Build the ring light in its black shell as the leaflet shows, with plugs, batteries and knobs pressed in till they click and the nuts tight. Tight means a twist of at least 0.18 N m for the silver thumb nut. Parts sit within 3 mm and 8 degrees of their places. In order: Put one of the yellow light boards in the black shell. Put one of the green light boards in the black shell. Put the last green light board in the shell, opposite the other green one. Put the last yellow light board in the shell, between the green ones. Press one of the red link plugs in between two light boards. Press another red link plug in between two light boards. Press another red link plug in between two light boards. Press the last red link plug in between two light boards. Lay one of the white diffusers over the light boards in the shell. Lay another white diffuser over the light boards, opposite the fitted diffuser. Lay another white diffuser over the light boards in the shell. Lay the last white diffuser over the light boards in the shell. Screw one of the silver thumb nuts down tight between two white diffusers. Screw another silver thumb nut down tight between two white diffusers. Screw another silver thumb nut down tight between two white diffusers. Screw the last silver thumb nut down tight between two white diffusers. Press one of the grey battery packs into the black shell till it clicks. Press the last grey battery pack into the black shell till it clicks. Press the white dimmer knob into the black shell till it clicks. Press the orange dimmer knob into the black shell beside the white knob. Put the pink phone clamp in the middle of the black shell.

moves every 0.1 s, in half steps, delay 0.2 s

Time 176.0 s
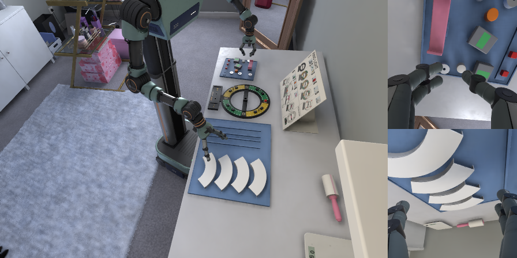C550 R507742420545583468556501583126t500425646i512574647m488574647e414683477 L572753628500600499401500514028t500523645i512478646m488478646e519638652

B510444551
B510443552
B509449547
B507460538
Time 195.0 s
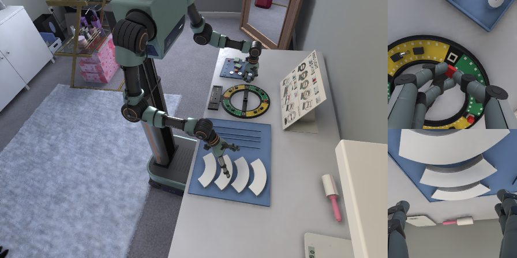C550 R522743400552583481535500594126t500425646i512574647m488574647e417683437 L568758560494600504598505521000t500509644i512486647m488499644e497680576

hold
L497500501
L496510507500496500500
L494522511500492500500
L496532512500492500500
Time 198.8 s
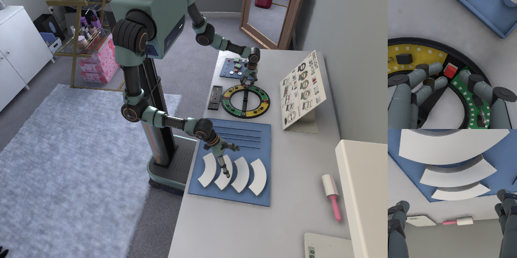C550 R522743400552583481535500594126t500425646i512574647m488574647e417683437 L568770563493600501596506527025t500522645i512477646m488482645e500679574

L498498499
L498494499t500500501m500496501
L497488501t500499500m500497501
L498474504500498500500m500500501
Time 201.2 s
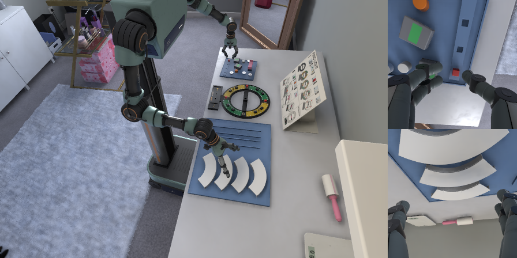C550 R522743400552583481535500594126t500425646i512574647m488574647e417683437 L544759637501600499400501507028t500523646i512477646m488478647e484649624

L496498507500488500500
hold
hold
hold
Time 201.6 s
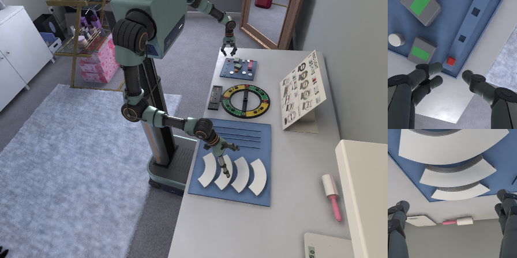C550 R522743400552583481535500594126t500425646i512574647m488574647e417683437 L543759641500600500401500489028t500523646i512477646m488478647e484649625

hold
L496496498
L496496495
hold
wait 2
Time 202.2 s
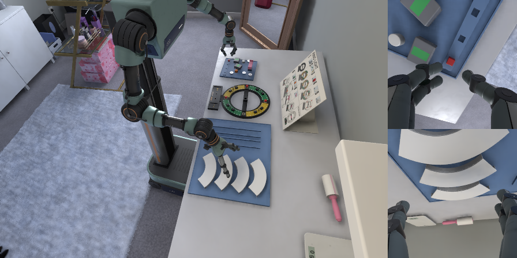C550 R522743400552583481535500594126t500425646i512574647m488574647e417683437 L542759640500600500401500489028t500523646i512477646m488478647e484648625

L500506500t500499500m500501500
L498516499t500495499i500503500m500504499
L498528499t500497500m500503500
L498534499t500496499i500503499m500504499
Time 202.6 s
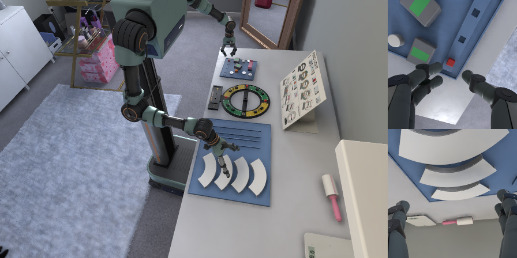C550 R522743400552583481535500594126t500425646i512574647m488574647e417683437 L542761640500600500401500489026t500522645i512478646m488479647e484650623

L498532499t500491497i500507498m500507498
L498526499t500500501i500501500m500500501
L496520498t500503501m500498501
L497512496
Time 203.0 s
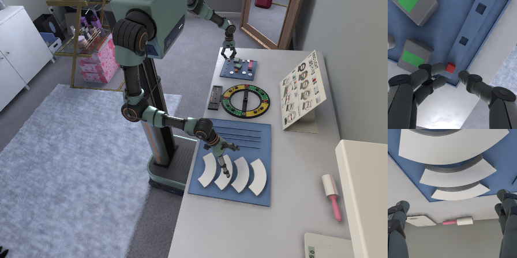C550 R522743400552583481535500594126t500425646i512574647m488574647e417683437 L542768640500600499401500489014t500515644i512483645m488484646e487657617

Li500499501
hold
L497498501
hold
hold
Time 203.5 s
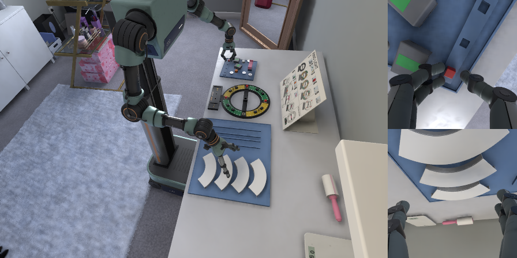C550 R522743400552583481535500594126t500425646i512574647m488574647e417683437 L542770640500600500401500490022t500520645i512481647m488481647e487659616

L499498502502500501500
hold
L500498500
hold
hold
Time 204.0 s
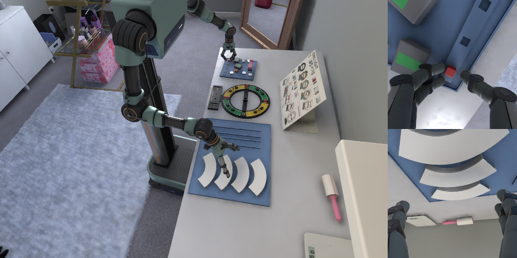C550 R522743400552583481535500594126t500425646i512574647m488574647e417683437 L543770640500600500401500490022t500520645i512481647m488481647e488659616

Lt500496500i500504500m500504500
Lt500495500i500505500m500505500
Lt500495500i500505500m500505500
Lt500495500i500505500m500505500
Lt500495500i500501499m500505500
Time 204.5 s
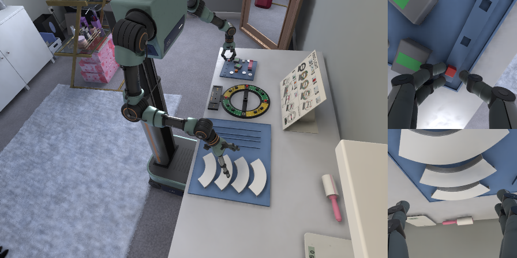C550 R522743400552583481535500594126t500425646i512574647m488574647e417683437 L543770640500600500401500490015t500517645i512484647m488485647e488659616

Lt500495500i500500499m500505500
Lt500495500m500505500
Lt500499500m500505500
Lt500501500m500505500
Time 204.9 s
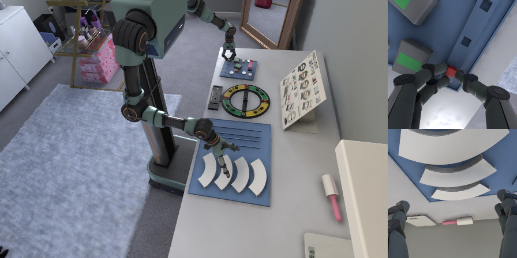C550 R522743400552583481535500594126t500425646i512574647m488574647e417683437 L543770640500600500401500490007t500511646i512484647m488490647e488659616

Lt500495498i500505499m500502499
Lt500489495i500509497m500506497
Lt500485493i500513495m500508495
hold
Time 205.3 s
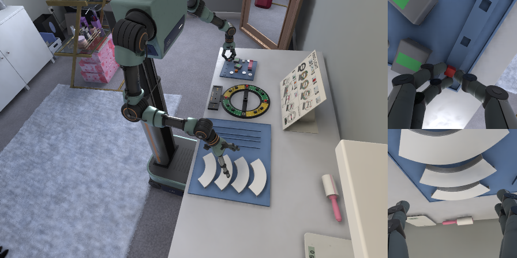C550 R522743400552583481535500594126t500425646i512574647m488574647e417683437 L543770640500600500401500490003t500510645i512484647m488495646e488659616

Li500515494
Lt500489495
Lm500505498
hold
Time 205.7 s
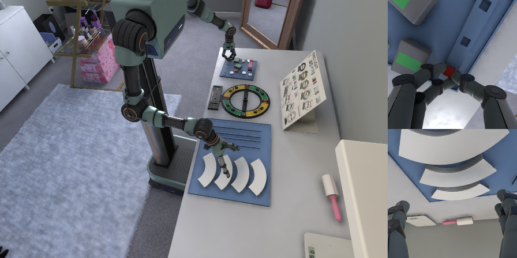C550 R522743400552583481535500594126t500425646i512574647m488574647e417683437 L543770640500600500401500489000t500507644i512484647m488498644e488659616

hold
L497492501
L498480499
L498462499
L498448495500498500500
L498444478500488500500
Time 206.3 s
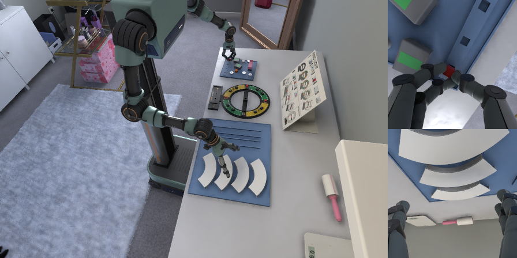C550 R522743400552583481535500594126t500425646i512574647m488574647e417683437 L543767640500600500401500489000t500507644i512484647m488498644e486656619

L499452461498480499500
L499472456498478499500
L499490463500480500500
L499498481
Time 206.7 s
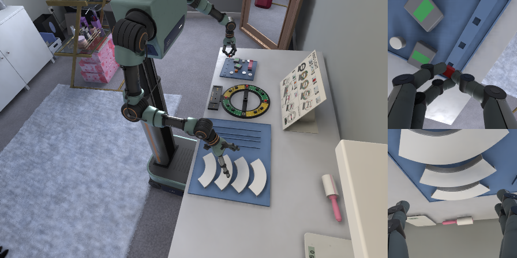C550 R522743400552583481535500594126t500425646i512574647m488574647e417683437 L543758636500600501402500482000t500507644i512484647m488499644e483647626

hold
L498498499498500499500
hold
hold
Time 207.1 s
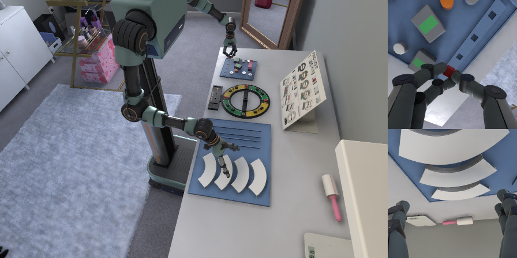C550 R522743400552583481535500594126t500425646i512574647m488574647e417683437 L543757632500600501404500473000t500507644i512484647m488499644e482647626

hold
B502496498
Lt500490496 B505487494
B508476490
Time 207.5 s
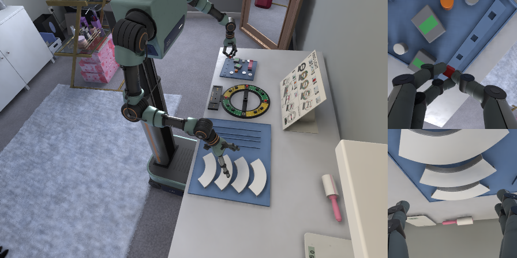C550 R522743400552583481535500594126t500425646i512574647m488574647e417683436 L543757631500600500404500473000t500507644i512484647m488499644e483646626

B511467486
B514458482
B516452479
B519445476
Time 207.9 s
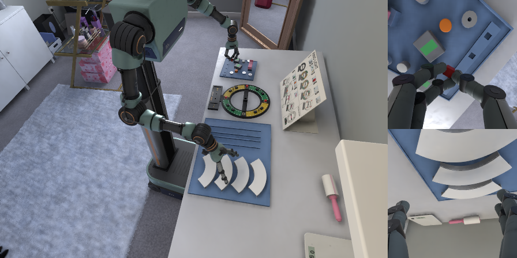C550 R519742389551583479537501593126t500425646i512574647m488574647e415683427 L546757620500600499403500476000t500507645i512484647m488499644e485646616

B520440474
Li500516494 B520438473
B521436472
B521436472
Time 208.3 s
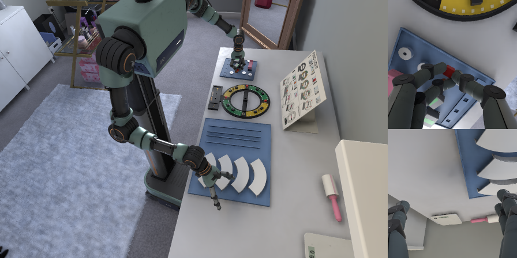C550 R508743354549583475545500589126t500425646i512574647m488574647e406683398 L553757582500600500401500484000t500507645i512484647m488499644e493646579

B521436472
B520439473
B518446476
B517451478
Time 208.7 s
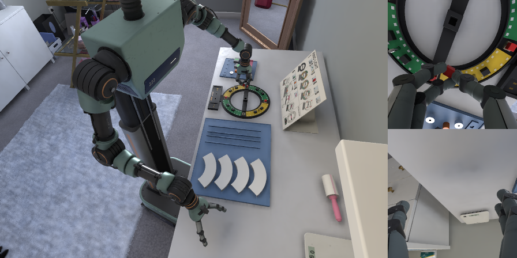C550 R493743319547583471552500585126t500425646i512574647m488574647e396683373 L557757542500600500400500492000t500507645i512484647m488499644e497646545

B515457481
B512465485
B509474488
B506483492
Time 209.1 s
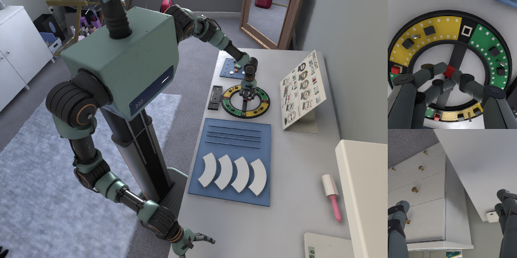C550 R480743294545583469557500582126t500425646i512574647m488574647e387683355 L558756513500600500400500498000t500507645i512484647m488499644e499646522

B503492497
hold
hold
hold
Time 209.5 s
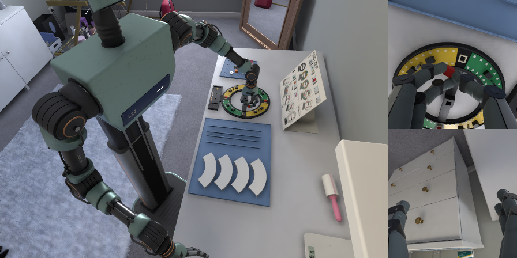C550 R475743286545583468559500581126t500425646i512574647m488574647e385683351 L558756504500600500400500500000t500507645i512484647m488499644e499646516

hold
hold
hold
hold
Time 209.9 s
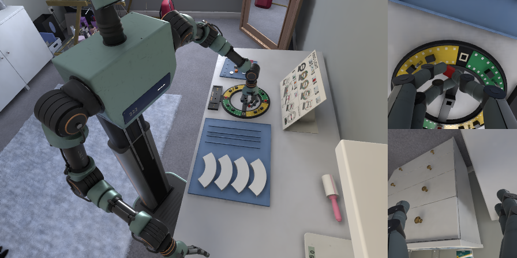C550 R476743287544583467559500581126t500425646i512574647m488574647e385683351 L559757505500600500400500500000t500507645i512484647m488499644e499646516

hold
L493500501498496499500
L486500501499490497500
L471500503498482495500
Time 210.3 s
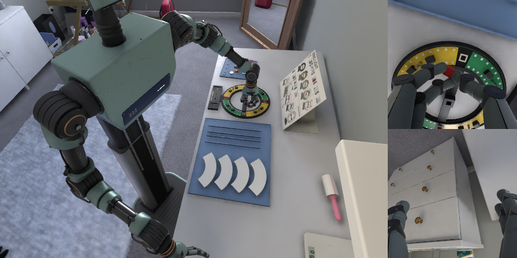C550 R476743287545583467559500581126t500425646i512574647m488574647e385683351 L558757504500600500400500500000t500507645i512484647m488499644e499646516

L461502504497474494500
L461502504494476494500
L471502503496480495500
L484500500
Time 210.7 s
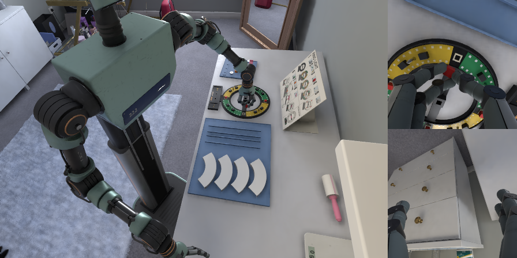C550 R476743287545583467559500581126t500425646i512574647m488574647e385683351 L552758505504600498401504485000t500507645i512484647m488499644e496641520

hold
Li500517493
hold
hold
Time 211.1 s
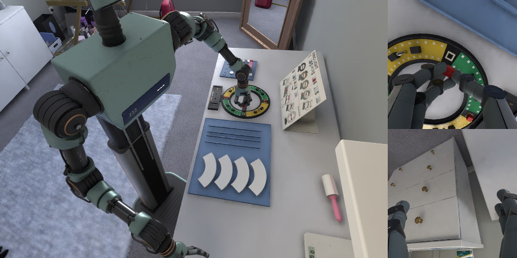C550 R476743287545583467559500581126t500425646i512574647m488574647e385683351 L550758505505600497402505479000t500507645i512484647m488499644e495640521

hold
L501508494501496498500
L504522488501494498500
L503534490501494498500
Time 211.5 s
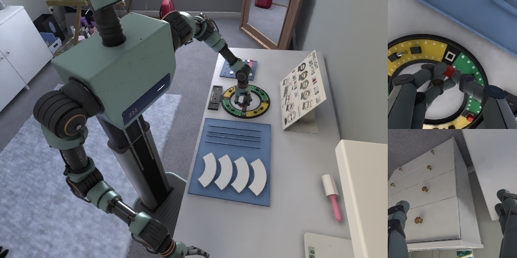C550 R476743287545583467559500581126t500425646i512574647m488574647e385683351 L550759505506600497403505478000t500507645i512484647m488499644e495642520

L502538492503496499500
L500532496
L499520497
L496510498
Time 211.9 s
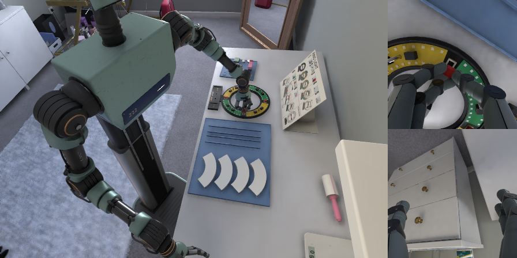C550 R476743287545583467559500581126t500425646i512574647m488574647e385683351 L551766503506600498403505475000t500507645i512484647m488499644e492650516

hold
hold
hold
L500500500501498498500
L500502500
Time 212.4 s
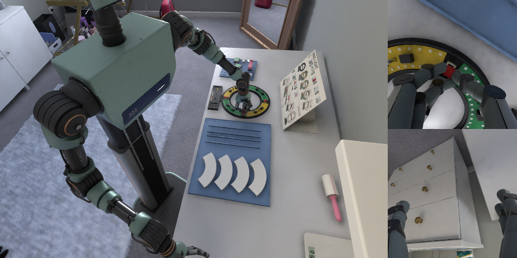C550 R476743287545583467559500581126t500425646i512574647m488574647e385683351 L551768503506600499403506475000t500507645i512484647m488499644e491654513

L498506499501498498500
L497508501
L497510501
L498508499
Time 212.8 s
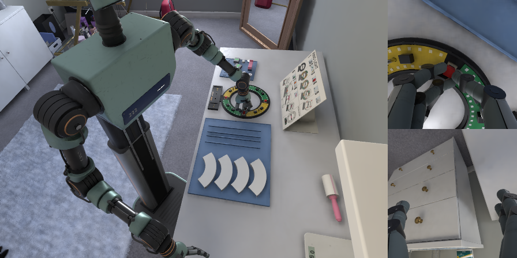C550 R476743287545583467559500581126t500425646i512574647m488574647e385683351 L551770503507600499404507474000t500507645i512484647m488499644e491655512

L498504499
hold
L498498499
L498496499
L500496500
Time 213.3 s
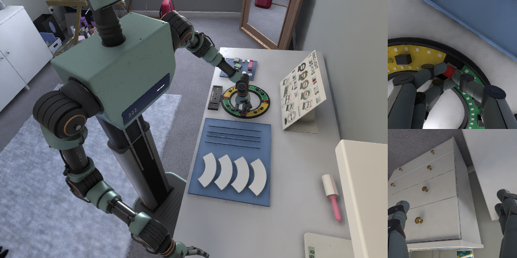C550 R475743287545583467559500581126t500425646i512574647m488574647e385683351 L551771503507600500404507474000t500507645i512485646m488499644e491656511

hold
L498496499
hold
Lt500492496i500513494
Lt500497499i500505498m500501499
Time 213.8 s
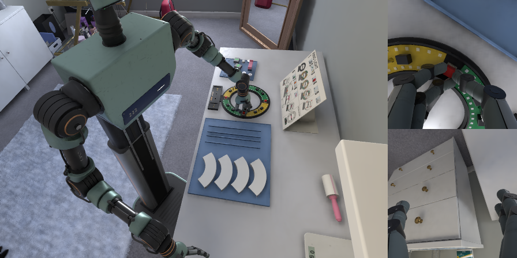C550 R476743287545583467559500581126t500425646i512574647m488574647e385683351 L551770503507600500404507474000t500508645i512485646m488499644e491656511

Lt500501500i500499500m500499500
Lt500502500i500498500m500498500
Lt500503500i500497500m500497500
Lt500504500i500496500m500495500
Lt500513500i500489500m500481502
Li500492500m500478502
Li500497500m500482502
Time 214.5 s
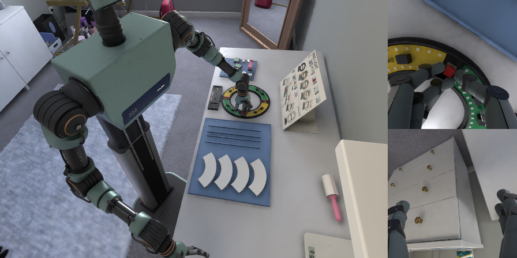C550 R476743287545583467559500581126t500425646i512574647m488574647e385683351 L551770503507600500404507474012t500514645i512478647m488492644e491656512

Li500503500m500493501
Li500504500m500500501
hold
L497496501
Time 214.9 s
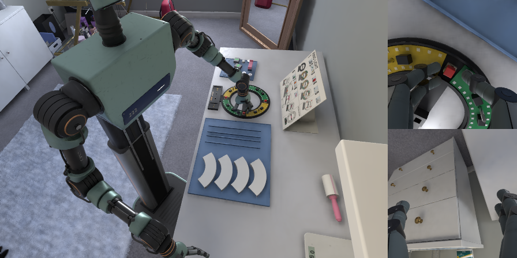C550 R476743287545583467559500581126t500425646i512574647m488574647e385683351 L551770503507600500404507474029t500523645i512476647m488477646e491656512

L497490501
L500480500
L500460496501502498500
L498446483500508500500
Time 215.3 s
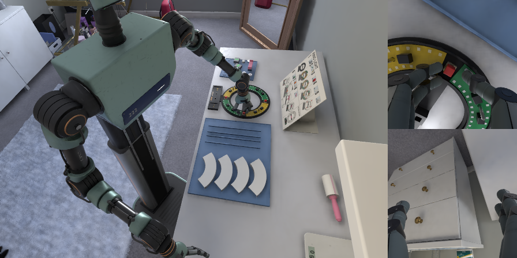C550 R476743287545583467559500581126t500425646i512574647m488574647e385683351 L551769503507600499404507474028t500523645i512478647m488478647e491655512

L495452445499524502500
L496468407501538503500
L496484382501544503500
L498494374501542503500
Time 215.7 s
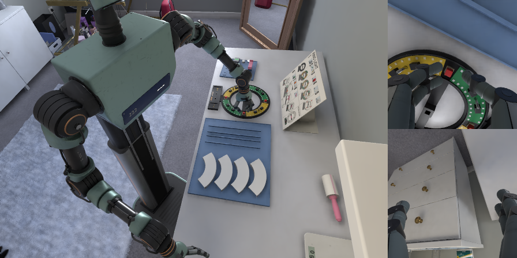C550 R476743287545583467559500581126t500425646i512574647m488574647e385683351 L551760495507600499401507486028t500523645i512478647m488478647e493647518

L497498371502536501500
L497498371502530501500
L496498368501526503500
L497498371501522503500
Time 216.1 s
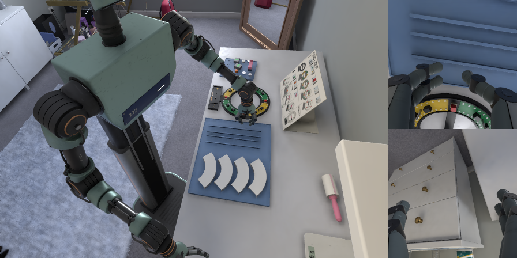C550 R476743287544583467559500581126t500425646i512574647m488574647e385683351 L550759464505600498402505518028t500523645i512478647m488478647e488664504

L496498368499520502500
L494498372502518501500
L495498370502518501500
L497498371502518501500
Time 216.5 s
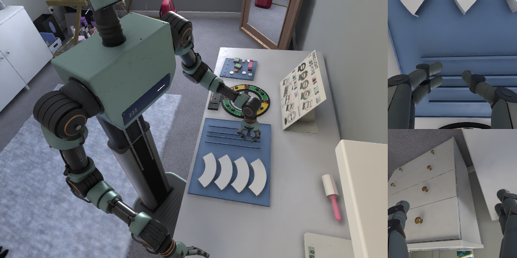C550 R476743287544583467559500581126t500425646i512574647m488574647e385683351 L550759436503600498406503533028t500523645i512478647m488478647e484679481

L497498371502520501500
L497498371502520501500
L496498373501522503500
L496498373499524502500
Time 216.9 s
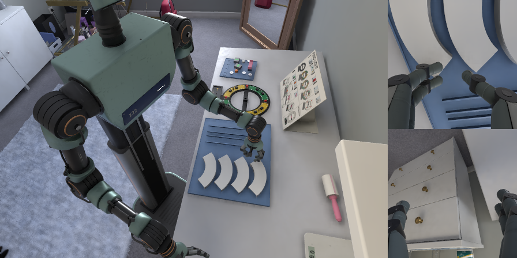C550 R476743287544583467559500581126t500425646i512574647m488574647e385683351 L549759412502600499411502545028t500523645i512478647m488478647e484684460

L497498392500524500500
L496498410500522500500
L497498435500516500500
L497498460500512500500
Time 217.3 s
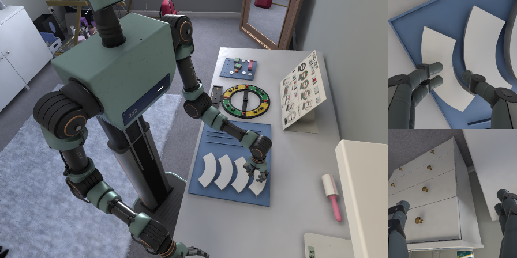C550 R476743287545583468559500581126t500425646i512574647m488574647e385683351 L549759386500600500420500560028t500523645i512478647m488478647e487682436

L499498481
L498498495
hold
hold
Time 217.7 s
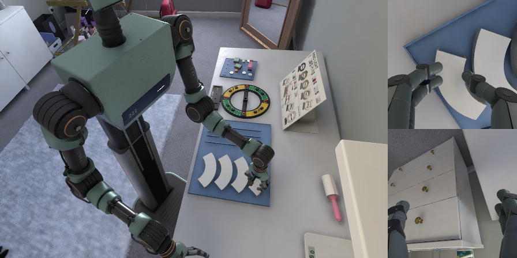C550 R476743287545583468559500581126t500425646i512574647m488574647e385683351 L548759378500600500424500566028t500523645i512478647m488478647e489679427

hold
hold
L501498503
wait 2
L498500504
hold
L499498502
L503500504t500508500i500493500m500492500
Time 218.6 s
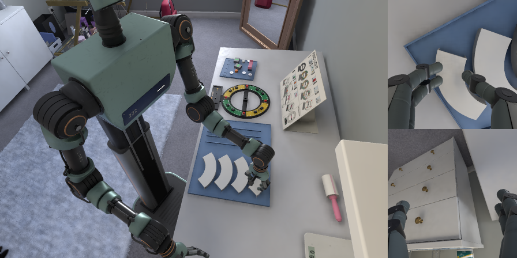C550 R476743287545583468559500581126t500425646i512574647m488574647e385683351 L548759378500600500424500565028t500523645i512478647m488478647e489679427

L508506507500498500500t500516500i500484500m500484500
L513518509500494500500t500516500i500484500m500484500
L517528511500494500500
L512534511500496500500
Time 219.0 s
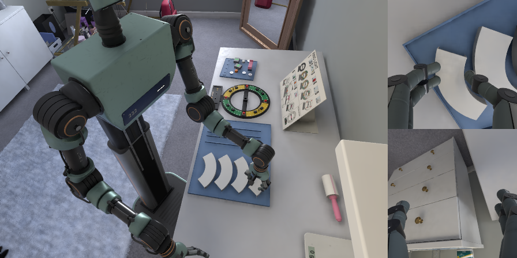C550 R475743287545583468559500581126t500425646i512574647m488574647e385683351 L550760379500600500424500564047t500533645i512468647m488468647e492679428

L506534506
L499528502
L499518502
L499510502
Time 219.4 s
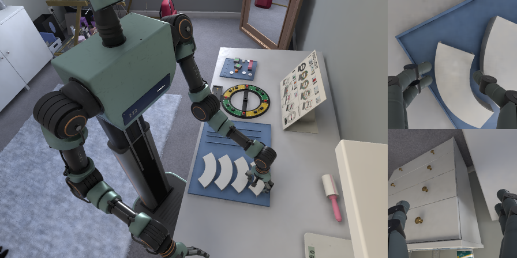C550 R476743287545583468559500581126t500425646i512574647m488574647e385683351 L552768380500600500422500562062t500540645i512461647m488461647e496677427

hold
hold
hold
hold
